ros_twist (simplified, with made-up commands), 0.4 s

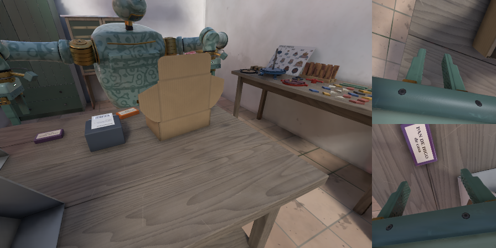R 375 -502 118, -1 -1 -100, 99 -14 0, 84. L 498 256 133, 9 -1 -100, -5 -100 0, 28. Base. Camera 1139 -308 365, -73 48 -48, 55 83 -1

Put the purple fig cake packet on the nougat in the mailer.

right_twist: {linear: {x: -0.027, y: 0.099, z: -0.141}, angular: {x: 0.00, y: 0.00, z: 0.05}}
right_gripper: {position: 0.084}
left_twist: {linear: {x: 0.000, y: 0.000, z: 0.000}, angular: {x: 0.00, y: 0.00, z: 0.00}}
left_gripper: {position: 0.028}
cmd_vel: {linear: {x: 0.000, y: 0.000}, angular: {z: 0.000}}
